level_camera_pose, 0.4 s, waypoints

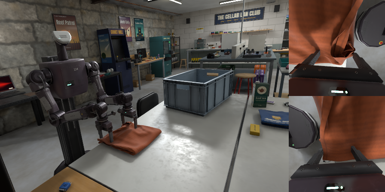R -292 569 976, 2 100 -1, 79 -3 -61, 92. L -155 566 1143, -1 100 1, -80 -1 61, 110. Base. Camera 589, -2 30 96, 100 8 0
R427642494502600499579497439092 L461642536499600501420499561110 B500500500

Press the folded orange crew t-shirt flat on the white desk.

R427642494502600499579498439092 L460640536498600501420498561110 B501500500
